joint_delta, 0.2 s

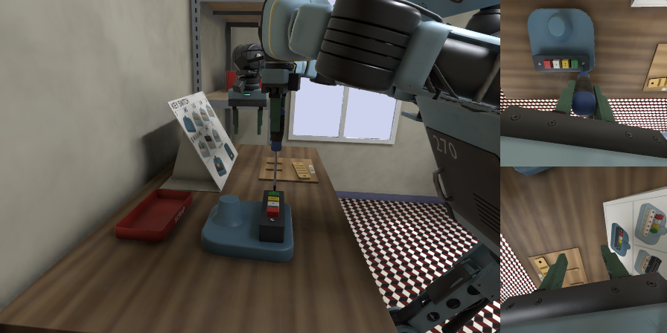R joints 126 40 -92 83 -83 96 -48, 575 -257 183, -1 0 -100, 100 1 -1, 58. L joints 129 3 -84 78 102 -99 -117, 488 -45 241, -1 0 -100, -23 -97 1, 29. Torso joints 407. Base. Camera 487 644 364, 8 -95 -31, -100 -9 2

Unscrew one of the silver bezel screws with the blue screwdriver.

R501500500500500500500500 L486498520499483484243471 B500500500
